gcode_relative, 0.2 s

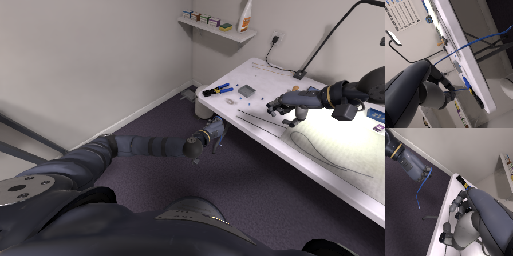R 459 -221 968, 0 0 -100, 64 77 0, 13, tips 17 27 107, 17 67 108, 6 44 74, -10 40 66, -21 39 60. L 517 0 831, 92 24 -32, -23 97 6, 0, tips 15 -40 124, 17 -52 125, 7 -45 63, -10 -43 56, -22 -42 51. Base. Head 12 54. Camera 121 14 1317, 57 12 -81, 20 -98 0

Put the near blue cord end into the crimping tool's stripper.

T1 G91 G1 X0.0 Y0.0 Z0.0 A0.0 B0.0 C0.0 S13.5
